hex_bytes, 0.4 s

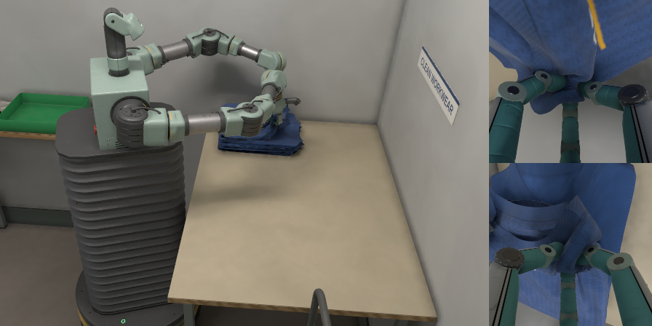R 163 994 1694, 11 92 38, -52 38 -76, 9, tips 0 -16 144, 5 6 142, -13 4 143. L 176 993 1866, 11 92 38, -99 9 7, 7, tips 0 16 144, 18 -3 143, 0 0 144. Base. Camera 1936, 2 58 81, 100 -4 0

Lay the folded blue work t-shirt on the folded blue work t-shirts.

8758208B3729843820EF180080080080080080080080080084679F8B27D88C1823E54800800800800800800800800800800800800
